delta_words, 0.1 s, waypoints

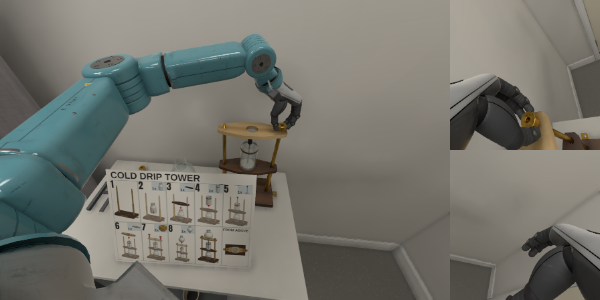R 706 255 107, 0 100 0, 55 0 84, 86, tips 15 -4 124, 24 97 126, 6 97 125. L 166 312 454, -1 100 0, -91 -1 -41, 21, tips 16 -30 124, 23 -66 125, 7 -65 125. Base. Head 33 42. Camera 652, 0 67 74, 100 0 0

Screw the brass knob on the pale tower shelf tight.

R right 0 tipaway 0 open 1t500499500i500501500m500500500 L left 1 tipnear 1 cw 34 close 14t501500500i500499500m500501500 B500500500 E495500
